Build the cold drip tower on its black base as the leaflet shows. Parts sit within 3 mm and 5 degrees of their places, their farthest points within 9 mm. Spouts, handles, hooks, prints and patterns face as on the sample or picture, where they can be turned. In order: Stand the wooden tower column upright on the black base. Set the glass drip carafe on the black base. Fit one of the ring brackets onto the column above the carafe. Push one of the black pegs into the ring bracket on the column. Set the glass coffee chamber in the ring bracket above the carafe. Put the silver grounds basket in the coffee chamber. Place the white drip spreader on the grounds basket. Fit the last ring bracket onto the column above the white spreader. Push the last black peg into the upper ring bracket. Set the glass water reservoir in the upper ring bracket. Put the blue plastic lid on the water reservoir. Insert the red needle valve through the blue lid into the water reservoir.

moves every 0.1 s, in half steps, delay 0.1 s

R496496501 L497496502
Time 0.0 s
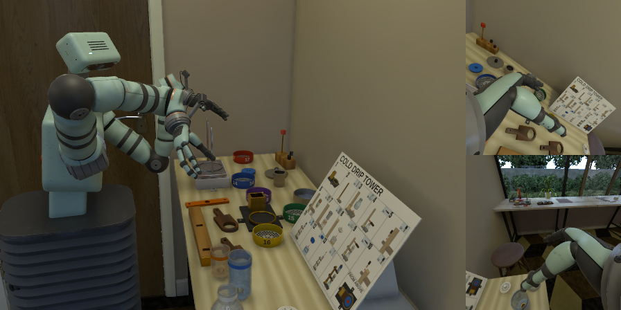C521 R489599497567571478468500405081t513490603i518589604m503590605e423553474 L491602625549525417427460445081t513510603i518411604m503410605e434654645

B497504504
B489514512
B480526523
R484488512 B472536532
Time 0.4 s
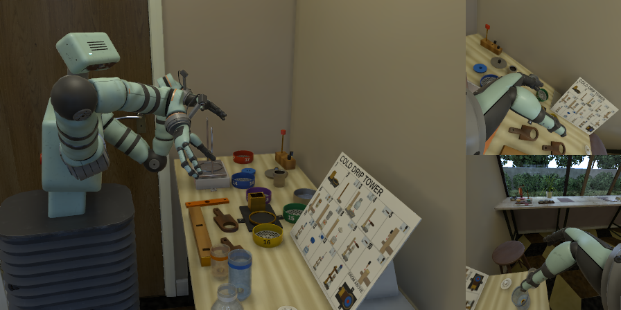C521 R489600501566572480470500404081t513490603i518589604m503590605e422553477 L487602630551526418428460443081t513510603i518411604m503410605e431654648

B469540536
B469539535
B474533530
B483522520
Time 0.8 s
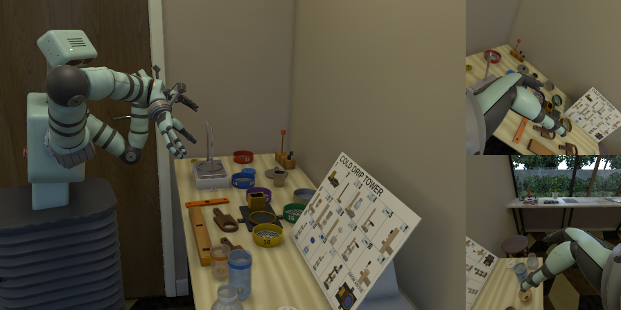C521 R475598528569571486481499402081t513490603i518589604m503590605e415552494 L460602656559524423434460436081t513510603i518411604m503410605e406654665

B493509509
hold
hold
hold
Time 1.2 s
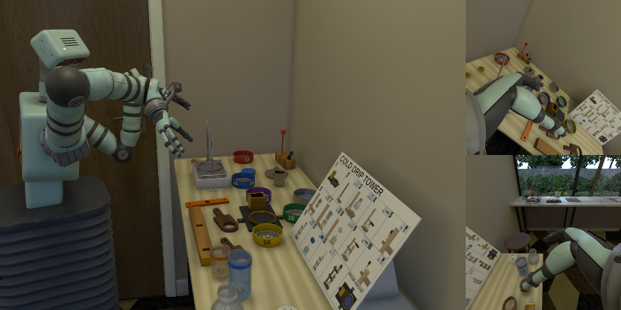C521 R475599532569571488483500401081t513490603i518589604m503590605e413554499 L456602659561525425436460434081t513510603i518411604m503410605e397654670

hold
hold
R494496502502500499500 L492496503
R506506501508504497500
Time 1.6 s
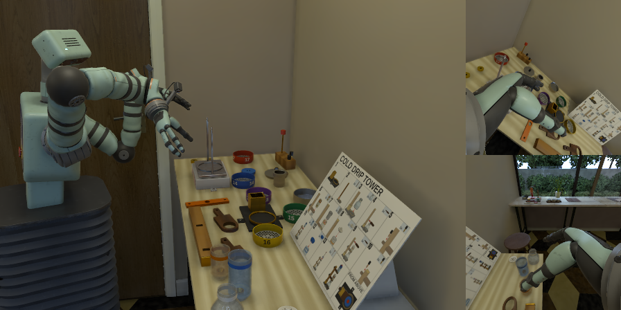C521 R474599532569571488483500401081t513490603i518589604m503590605e412553500 L456602659561525425436460434081t513510603i518411604m503410605e397654670

R514516505520508490500e520518493
R519526511534516482500e528534481
R521536517549524475500e539550475
R524546522562534473500e544566469
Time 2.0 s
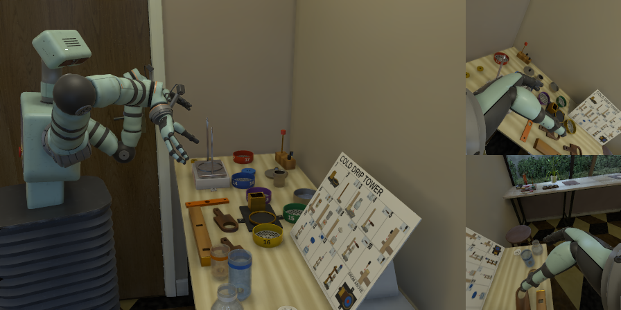C521 R478604534575566495475521405081t513490603i518589604m503590605e416557497 L457602659561525425436460434081t513510603i518411604m503410605e398654670

R525556523577546472500e547582466
R525570523586560474500e547600466
R524578525594574478500
R519588528601588483500e535632473
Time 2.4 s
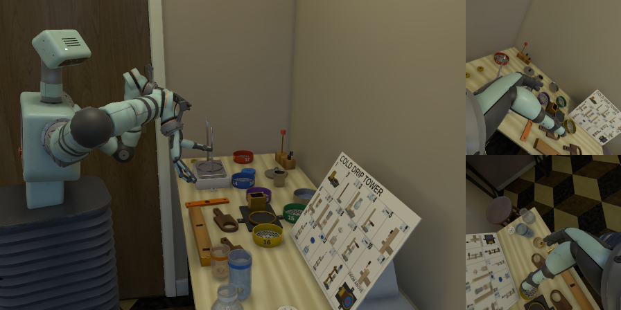C521 R485617539586551498455574450081t513490603i518589604m503590605e426574490 L456602659561525425436460434081t513510603i518411604m503410605e397654670

R513594530605604493500e523646477
R503598533608614506500e506656485
R496600538607620519500e489660496
R492598539604626531500e475656507
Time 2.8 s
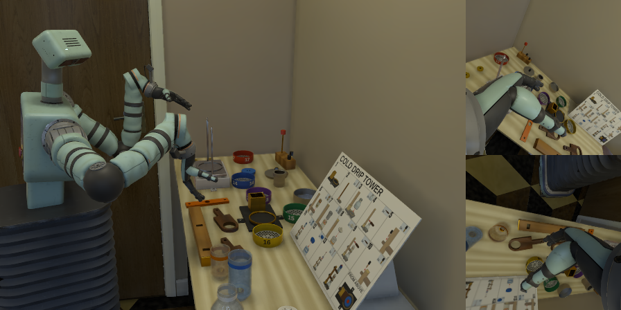C521 R487637544578558476455579542081t513490603i518589604m503590605e431605486 L456602659561525425436460434081t513510603i518411604m503410605e398654670

R489594541600628542500e461648518
R489586541596624550500e446644528
R489574539591618554500e435630537
R491566532583610555500e432614542
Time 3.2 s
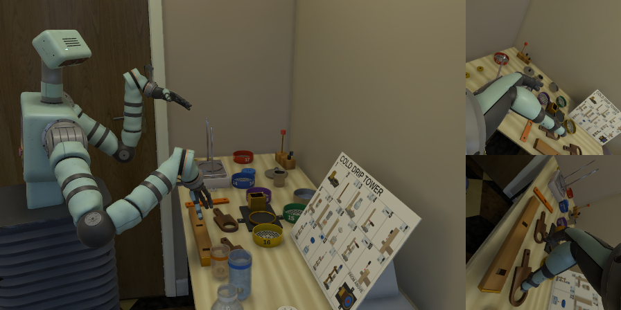C521 R484661554521597488528506596081t513490603i518589604m503590605e423637489 L456602659561525425436460434081t513510603i518411604m503410605e398654670

R494558525574600557500e432596547
R496550518566586553500e435578547
R497540512557574545500e440562543
R498532507546560538500e451548538
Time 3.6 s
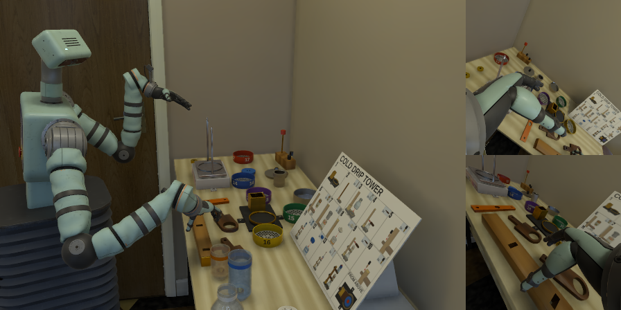C521 R482674561488591539586490550081t513490603i518589604m503590605e408659498 L456602659561525425436460434081t513510603i518411604m503410605e397654670

R497524502535544529500e463534531
R497514502522528519500
R497506502509514508500
hold
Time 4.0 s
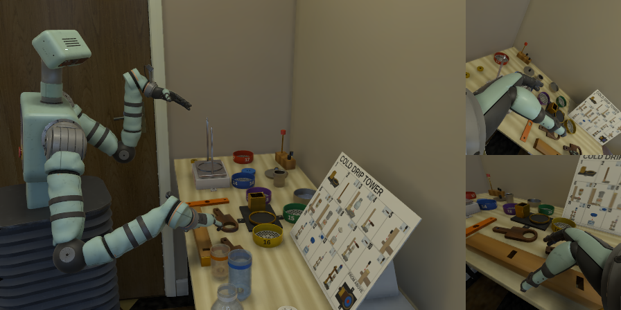C521 R482679562487577563598500521081t513490603i518589604m503590605e399666505 L456602659561525425436460434081t513510603i518411604m503410605e398654670

R498496501500500500500
hold
hold
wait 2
R496494501
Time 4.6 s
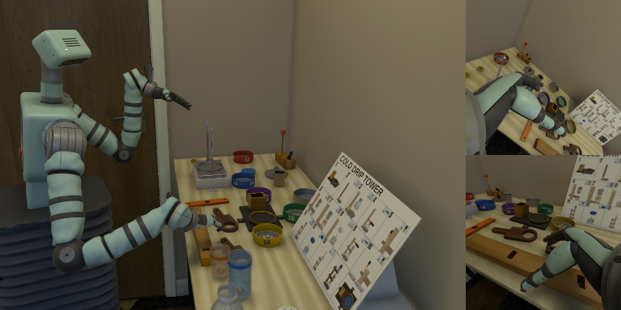C521 R482679562487577563598500520081t513490603i518589604m503590605e399667505 L456602659561525425436460434081t513510603i518411604m503410605e398654670

hold
R496494501
hold
hold
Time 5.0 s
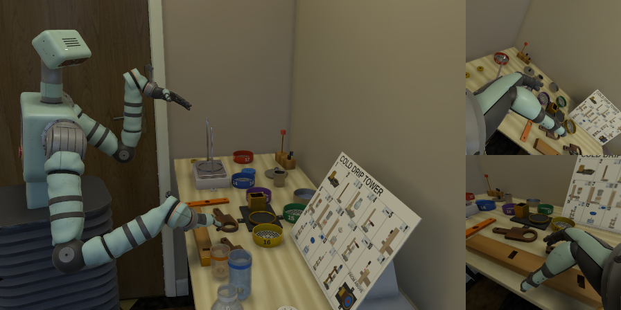C521 R482678562487577563598500520081t513490603i518589604m503590605e399667505 L456602659561525425436460434081t513510603i518411604m503410605e398654670

R497508515t500501501i500499501m500498500
R493518530t500505501i500495501m500495500
R493526533t500504501i500495501m500495500
R493530528t500508501i500497500m500495500
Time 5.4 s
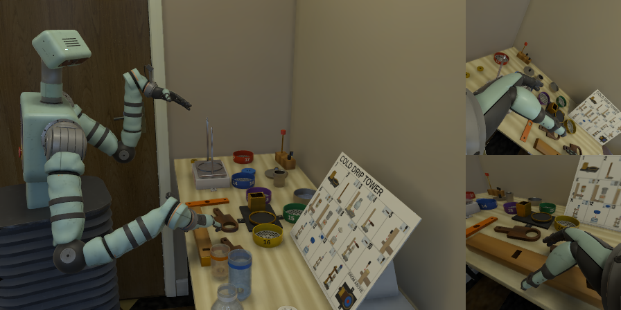C521 R481681565487577563598500520081t513492604i518586605m503588605e398668507 L456602659561525425436460434081t513510603i518411604m503410605e398654670

R495528519i500500499m500495500
R494524512499500498500t500505500i500502499m500495500
R495514506t500504500m500495500
Rt500504500i500503498m500495500
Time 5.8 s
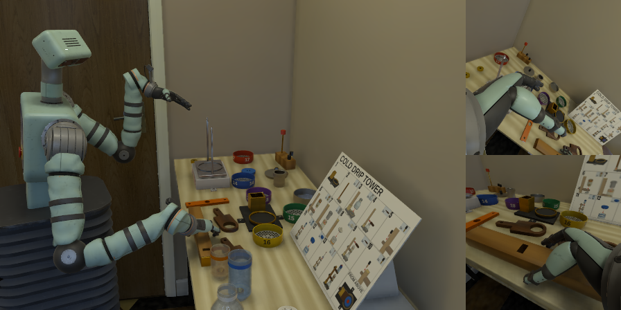C521 R480688570487577563598500520068t513500605i517579607m504580605e396671511 L456602659561525425436460434081t513510603i518411604m503410605e398654670

R498496501t500504500i500504498m500495500
Rt500504500i500508498m500495500
Rt500504500m500495500
Rt500504500m500495500
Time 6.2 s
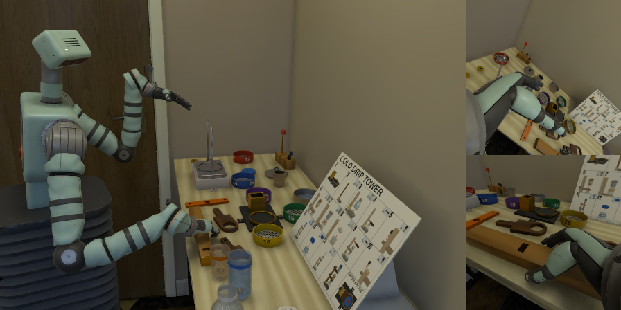C521 R480688570487577563598500520062t513504605i517583606m504574605e396671512 L456602659561525425436460434081t513510603i518411604m503410605e398654670

Rt500504500m500495500
Rt500504500m500495500
Rt500504500m500495500
Rm500495500
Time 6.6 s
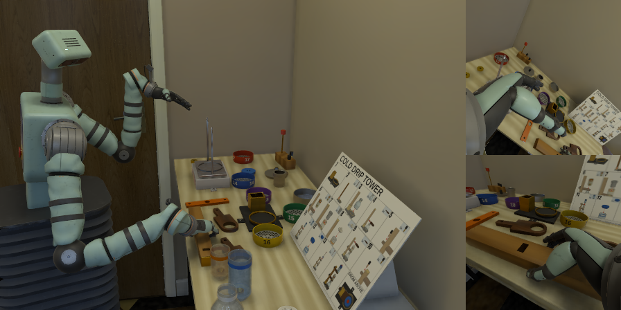C521 R480688570487577563598500520057t513509605i517587605m504568605e396671512 L456602659561525425436460434081t513510603i518411604m503410605e398654670

Rt500503500m500495500
Rt500503500m500495500
Rt500503500m499500500
Ri500498501m500499500
Rt500512498i500492502m500496498
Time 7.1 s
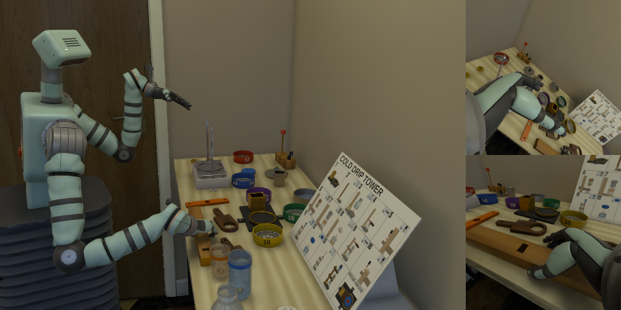C521 R481688570487577563598500520052t513511605i517587605m503564606e396671512 L456602659561525425436460434081t513510603i518411604m503410605e398654670

Rt501520496i500486503m500492498
Rt502523495i500485503m500491498
Ri500488501m500487497
Ri500492500m501485496
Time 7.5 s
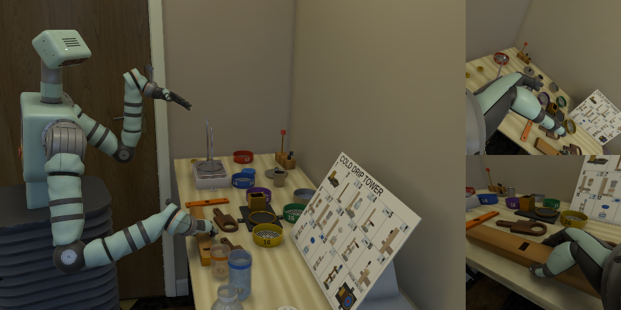C521 R480688570487577563598500520040t514517604i517572608m503567606e396671512 L456602659561525425436460434081t513510603i518411604m503410605e398654670

Rt500518495m501483495
Rt500519495i500497499m501482495
hold
hold
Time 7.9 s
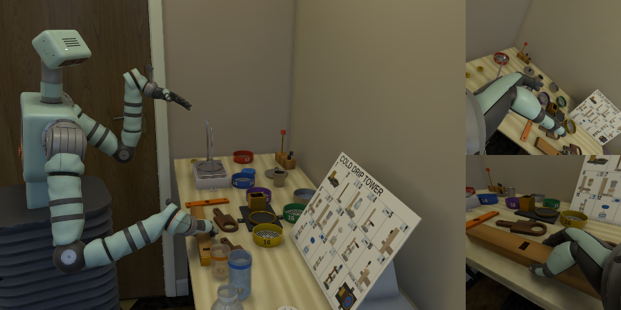C521 R480688570487577563598500520038t514517604i517568608m503567606e396671512 L456602659561525425436460434081t513510603i518411604m503410605e398654670

hold
hold
R498472501e507498500
R501448504496500498500
R507432515484498495500
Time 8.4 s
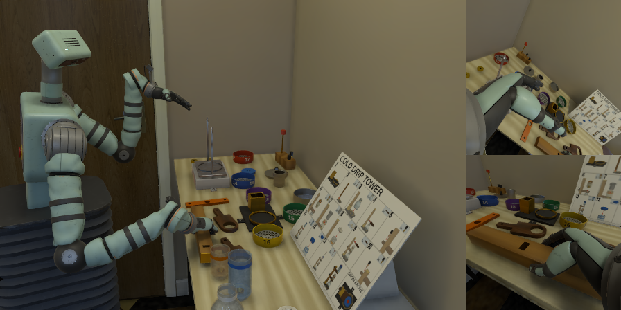C521 R481686570487577563598500520038t514517604i517568607m503566606e397671512 L456602659561525425436460434081t513510603i518411604m503410605e398654670

R511424524472498493500
R515426529467500493500e585472493
R516434531464500492500t499520494i500498500
R516436531464500492500
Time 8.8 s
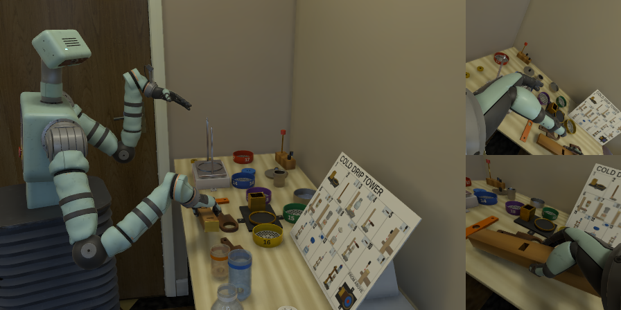C521 R484670575491589544598499521038t514517604i517568607m503566606e410666509 L456602659561525425436460434081t513510603i518411604m503410605e397654670

R516436531466500491500
R518436534466500491500
R524436537466500491500e602444541
R529438541466500491500
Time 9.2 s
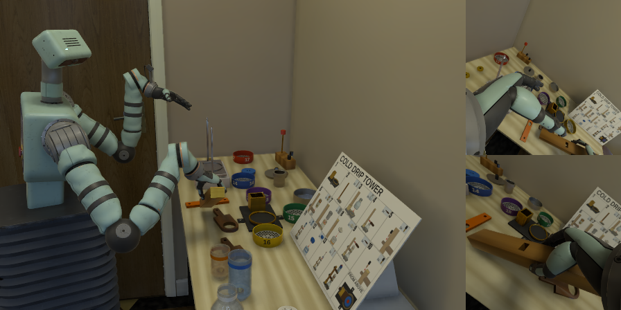C521 R489658581498598519598499521038t514518604i517569607m503567606e432655511 L456602659561525425436460434081t513510603i518411604m503410605e397654670

R531440544466500491500
R536438548464500490500
R542438551464502490500
R545440556464502490500
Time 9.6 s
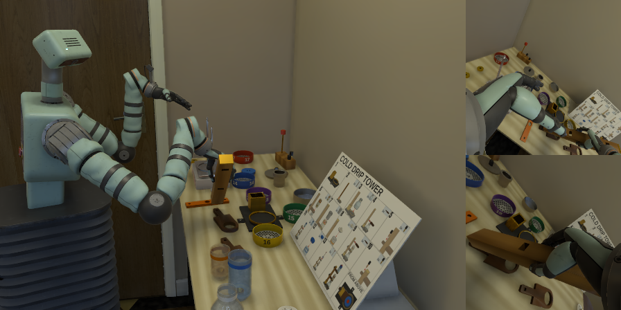C521 R496648589504600495598498521038t514518604i517569607m503567606e452641524 L456602659561525425436460434081t513510603i518411604m503410605e398654670

R547440562466500491500t498519495m501482495e556422590
R551440567466500491500e547408588
R554442564466500488500e533420596
R553446563466500488500
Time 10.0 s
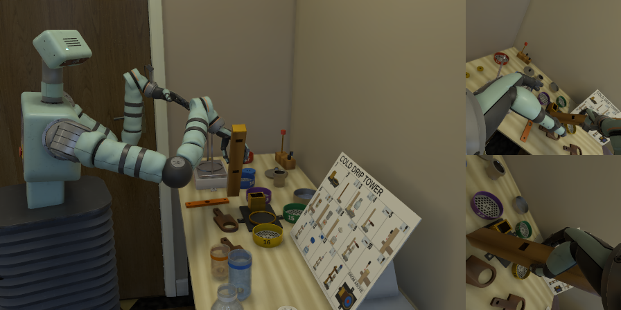C521 R509634602511593464598496520038t513518604i517569607m503567606e465623543 L457602659561525425436460434081t513510603i518411604m503410605e398654670

R549454558466500488500
R546468548466500488500
R538488536469500489500
R525510523476500491500
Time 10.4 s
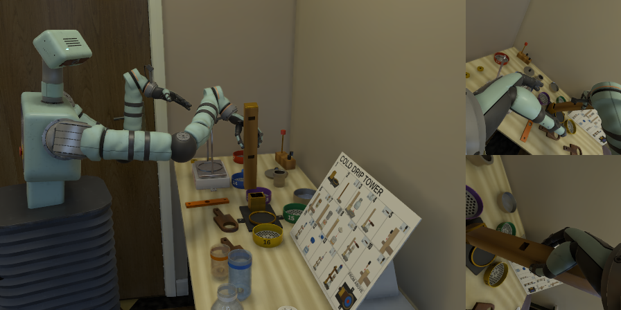C521 R521626613516579441598494519038t513517604i517569607m503567606e467611564 L456602660561525425436460434081t513510603i518411604m503410605e398654670

R513524510486498495500
R502520503495498496500
hold
hold
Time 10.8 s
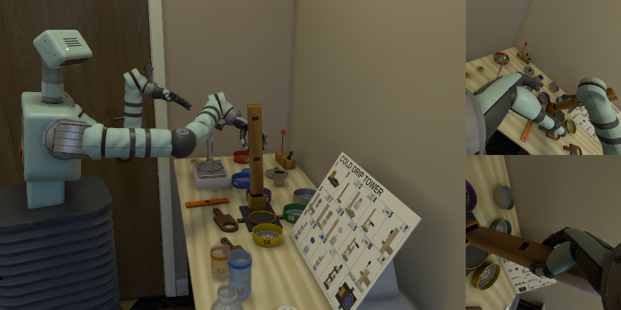C521 R524630615519572434598492520038t513517604i517569607m503567606e465611571 L456602659561525425436460434081t513510603i518411604m503410605e398654670

hold
hold
hold
hold
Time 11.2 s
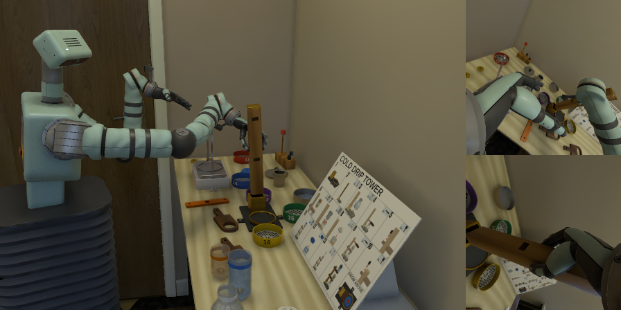C521 R524630615520573434598492520038t513517604i517569607m503567606e465611571 L456602659561525425436460434081t513510603i518411604m503410605e398654670

hold
R494496499t498519495m501481494
hold
hold
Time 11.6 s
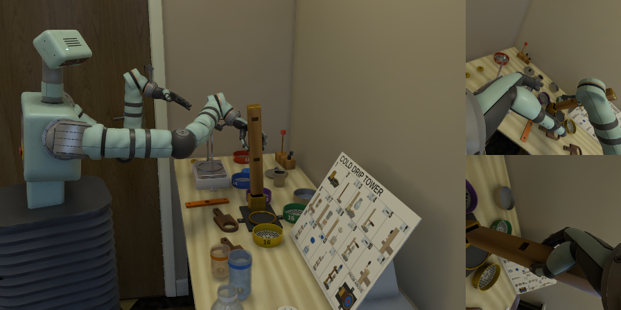C521 R524630615520573434598492520038t513517604i518569607m504567606e465611571 L456602659561525425436460434081t513510603i518411604m503410605e398654670

hold
R497498500
R500500503
R499502506
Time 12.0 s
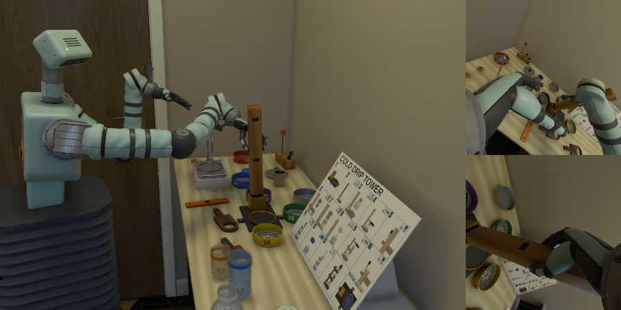C521 R524630615520573434598492520038t513517604i518569607m504567606e465611571 L456602659561525425436460434081t513510603i518411604m503410605e398654670

R499502506
R498502504
R496502501
R493502498
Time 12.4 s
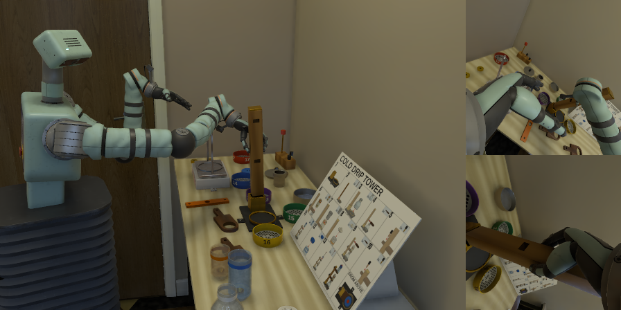C521 R525632616519573434598492520038t513517604i518569607m504567606e465611572 L456602659561525425436460434081t513510603i518411604m503410605e398654670

R494500495
R494496495498500501500
R493496498
R496498501497500502500
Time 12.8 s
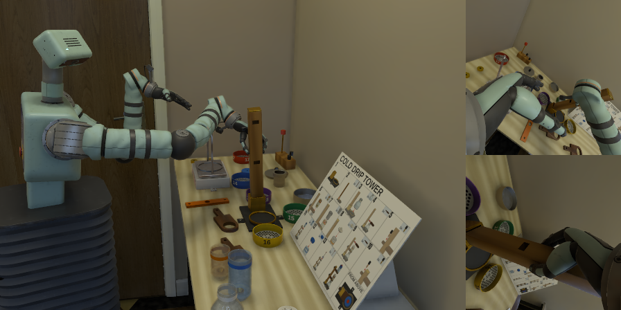C521 R524633616519572434598493520038t513517604i518569607m504566606e465612572 L456602659561525425436460434081t513510603i518411604m503410605e398654670

R499498506494498502500
R500496510494498502500
R500496510494498502500
R499498508494498502500
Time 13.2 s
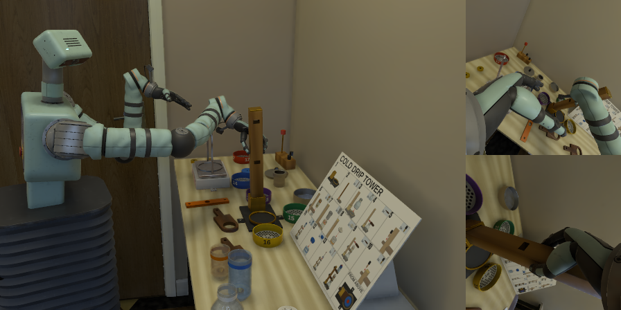C521 R525633617519570431598495521038t513517604i518569607m504566606e464611574 L456602659561525425436460434081t513510603i518411604m503410605e398654670

R499500508494498502500
R502500509497500502500
R502500509497500502500
R500502507495500504500
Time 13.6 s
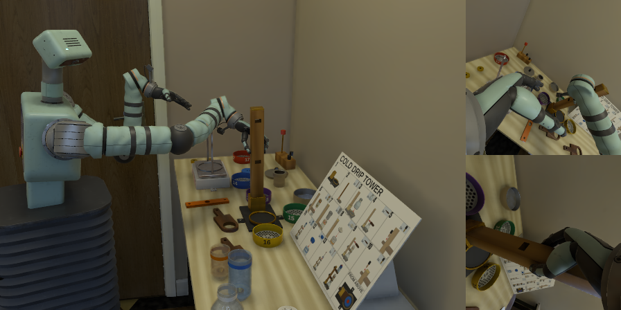C521 R526634619518568429598498522038t513517604i518569607m504566606e463610578 L456602659561525425436460434081t513510603i518411604m503410605e398654670

R501504504497500502500
R500506503
R498508501498500501500
R497508500
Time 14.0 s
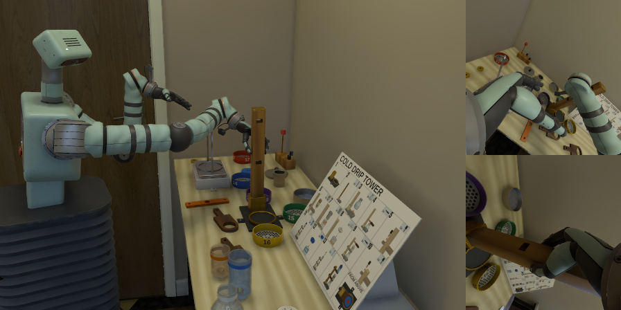C521 R527635620517566427598499522038t512517604i517569607m504567606e462609581 L456602660561525425436460434081t513510603i518411604m503410605e398654670

R496510498
R496512498
R498512497
R498512497
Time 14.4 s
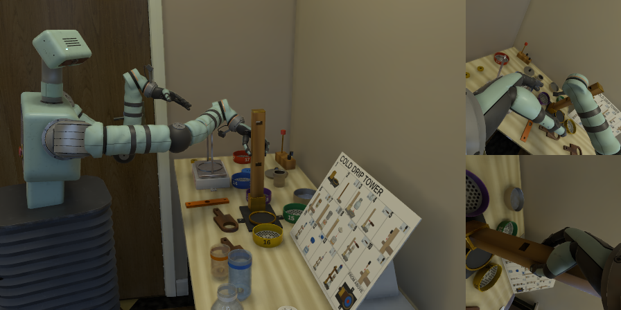C521 R527637621517566426598500522038t512517604i517569607m503566606e462610582 L456602660561525425436460434081t513510603i518411604m503410605e398654670

R496512498
R496510498
R496510498
R496512498
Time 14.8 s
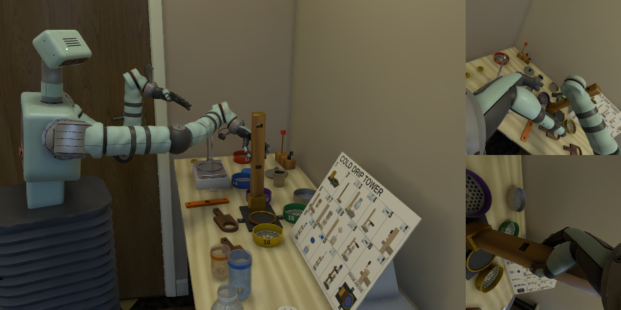C521 R527639621517566426598500522038t512517604i517568607m503566606e461611582 L456602660561525425436460434081t513510603i518411604m503410605e398654670

R498512497t500519495m501481493
R498512497
R496512498
R496512498
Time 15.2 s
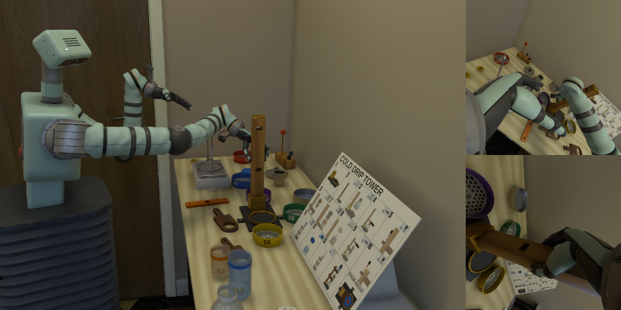C521 R527642621517566426598500522038t512517604i517568607m504566605e461612582 L456602660561525425436460434081t513510603i518411604m503410605e398654670

R498512497
R498512497
R498512497
R498512497
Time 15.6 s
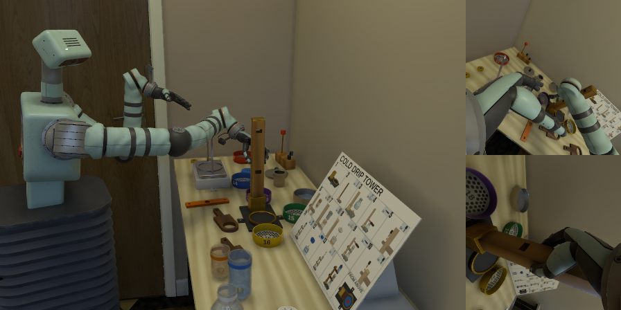C521 R527644621517566426598500522038t512517604i517568607m504566605e461614582 L456602660561525425436460434081t513510603i518411604m503410605e398654670

R496512498
R496512498
R498512497
R498510497
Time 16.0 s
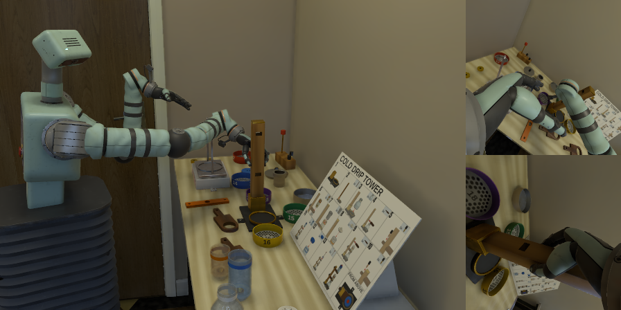C521 R527646621517566426598500522038t512517604i517568607m504566605e461615582 L456602659561525425436460434081t513510603i518411604m503410605e398654670

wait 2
Rt502524493i500495500m501479492
R496508498t503529491i500491500m501478492
R496512498t503530490
R496516498
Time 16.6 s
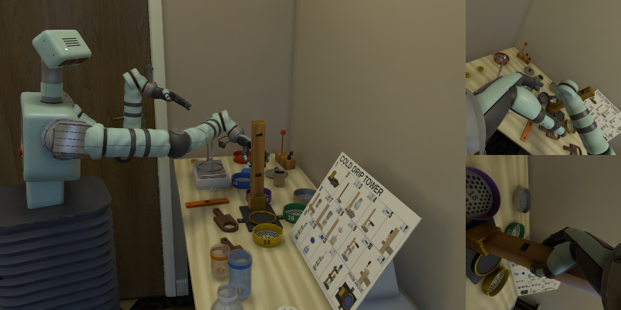C521 R527647621517566426598500522037t512517604i517568607m503566605e461615583 L456602659561525425436460434081t513510603i518411604m503410605e398654670

R496520498m501477491
R500498500500500500500t505531489i500490499m501482496
R500496497
R499498496501498502500
